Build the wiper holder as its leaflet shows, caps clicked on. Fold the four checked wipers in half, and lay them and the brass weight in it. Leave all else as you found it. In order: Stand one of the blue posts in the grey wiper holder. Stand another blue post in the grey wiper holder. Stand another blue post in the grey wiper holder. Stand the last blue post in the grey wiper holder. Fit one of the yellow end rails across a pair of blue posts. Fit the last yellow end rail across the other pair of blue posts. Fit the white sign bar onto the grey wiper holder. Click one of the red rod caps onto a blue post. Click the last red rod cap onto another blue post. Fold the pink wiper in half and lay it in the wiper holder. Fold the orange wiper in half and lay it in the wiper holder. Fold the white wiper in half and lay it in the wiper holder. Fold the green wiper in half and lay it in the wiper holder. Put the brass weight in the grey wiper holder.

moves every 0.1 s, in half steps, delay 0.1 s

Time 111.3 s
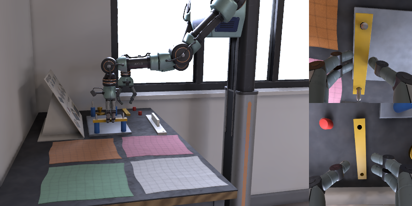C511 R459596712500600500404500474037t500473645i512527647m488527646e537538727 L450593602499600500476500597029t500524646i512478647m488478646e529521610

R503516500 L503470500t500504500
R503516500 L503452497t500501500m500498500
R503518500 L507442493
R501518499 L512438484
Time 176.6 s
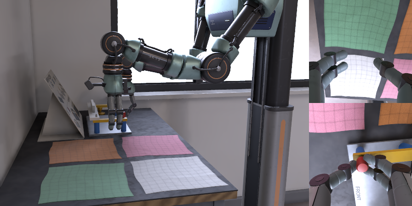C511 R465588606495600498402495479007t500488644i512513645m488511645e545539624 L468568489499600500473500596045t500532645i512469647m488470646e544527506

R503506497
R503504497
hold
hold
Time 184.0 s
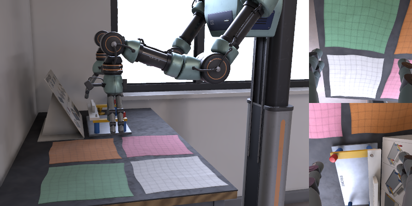C511 R445565595500600500402500479126t500425645i512574647m488573646e521526614 L468568489499600500473500596126t500576646i512426647m488427647e545527506

B455492498
B446491498
B439489499
B436488499
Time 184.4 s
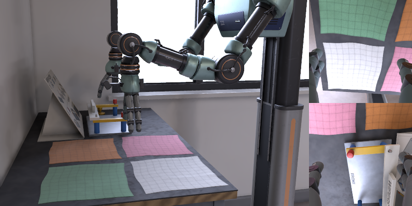C511 R461564602500600500402500480126t500425645i512574647m488573646e537527621 L484568496499600500474500597126t500575646i512426647m488427647e561528513

B436489498
B440490498
B444490498
B455492499
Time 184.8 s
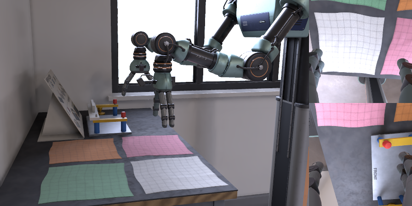C511 R486565613500600500402500480126t500425645i512574647m488573646e561526631 L508568507499600500474500597126t500575646i512426647m488427647e585527523

B466494499
B480497499
hold
hold
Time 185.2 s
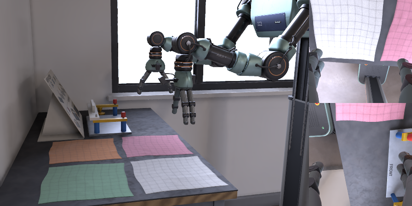C511 R501564620500600500402500480126t500425645i512574647m488573646e575526637 L523567513499600500475500597126t500575646i512426647m488427647e598527529

hold
hold
hold
hold
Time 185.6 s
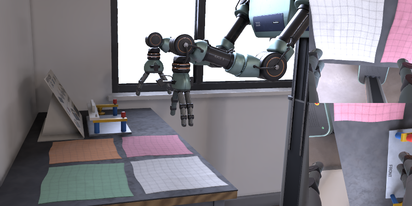C511 R499565619500600500402500480126t500425645i512574647m488573646e575526637 L521569512500600500475500597126t500575646i512426647m488427647e598527529

hold
hold
hold
hold
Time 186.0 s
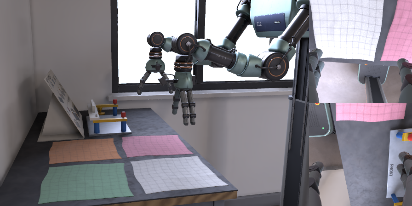C511 R500564619500600500402500480126t500425645i512574647m488573646e575526637 L522568513499600500475500597126t500575646i512426647m488427647e599527529

hold
R504504501e497506500 L504504501e497506500
R504520501e497522500 L504520501e497520500
R503538500e497536500 L503538500e497536500
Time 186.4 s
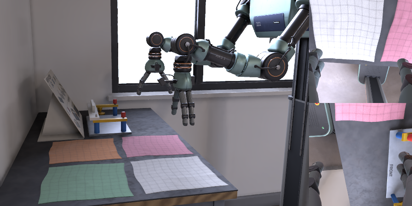C511 R500565619500600500402500480126t500425645i512574647m488573646e575527637 L522568513499600500475500597126t500575646i512426647m488427647e599528529

R500550500e497544500 L500548500e497542500
R500550500e497544500 L500550500e497544500
R501542501e497544500 L501542501e497542500
R504528501e496536499 L504528501e496538499
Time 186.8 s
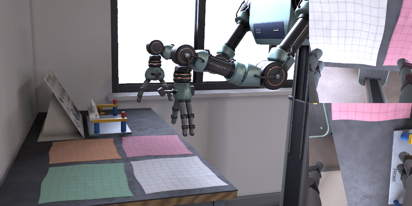C511 R500575619500600500402500480126t500425645i512574647m488573646e575535637 L522578512499600500475500597126t500575646i512426647m488427647e599536529

hold
L501500501
L501498501
hold
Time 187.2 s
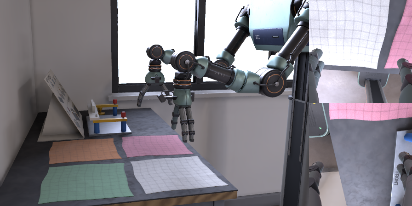C511 R500578619500600500402500480126t500425645i512574647m488573646e575540637 L522581513499600500475500597126t500575646i512426647m488427647e598541529

hold
R501502499t500506500i500494500m500494500 L499500504500506500500t500494500i500505500m500506500
R500504494t500513500i500488500m500488500 L498502509501512501500t500488500i500512500m500512500
R501506490497500500500t500512500i500489500m500488500 L495504514502520504500m500512500
